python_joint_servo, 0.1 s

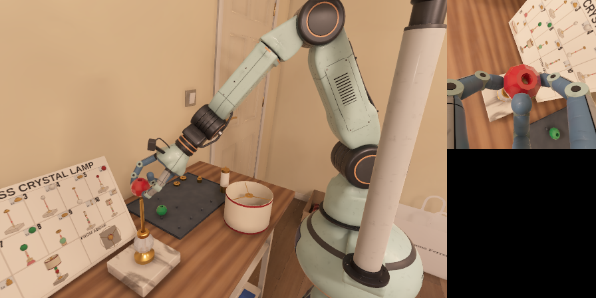R joints -28 20 120 104 17 -27, 470 336 264, 41 56 -72, 74 -67 -9, 41, tips 0 -33 136, 26 18 148, 18 -10 95. Torso joints 321. Base. Camera 13 726 612, 46 -81 -35, -86 -51 7
arm.servo_j([-0.489, 0.343, 2.093, 1.808, 0.290, -0.464])
arm.gripper.move(0.041)
arm.move_thumb(0.000, -0.033, 0.136)
arm.move_index(0.026, 0.018, 0.148)
arm.move_middle(0.018, -0.010, 0.095)
torso.move(0.321)
base.move(0.000, 0.000, 0.000)

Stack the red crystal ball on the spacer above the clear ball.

arm.servo_j([-0.486, 0.358, 2.097, 1.869, 0.298, -0.530])
arm.gripper.move(0.027)
arm.move_thumb(0.000, -0.031, 0.135)
arm.move_index(0.022, 0.013, 0.147)
arm.move_middle(0.018, -0.010, 0.096)
